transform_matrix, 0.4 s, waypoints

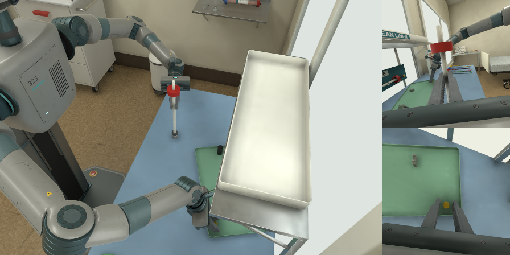R 765 -154 864, 39 10 -91, 26 -97 0, 32. L 495 205 1048, 28 -96 0, -96 -28 1, 11. Base. Camera 770 -570 1845, -16 64 -75, 96 27 2
right matrix: 0.882 0.260 0.393 0.765 0.239 -0.966 0.101 -0.154 0.406 0.005 -0.914 0.864; gripper: 0.032
left matrix: 0.009 -0.961 0.275 0.495 0.002 -0.275 -0.961 0.205 1.000 0.009 -0.001 1.048; gripper: 0.011
base: 0.000 0.000 0.000

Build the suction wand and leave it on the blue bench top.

right matrix: 0.882 0.260 0.394 0.766 0.237 -0.966 0.108 -0.154 0.409 -0.002 -0.913 0.863; gripper: 0.000
left matrix: 0.009 -0.961 0.275 0.495 0.001 -0.275 -0.961 0.205 1.000 0.009 -0.002 1.048; gripper: 0.000
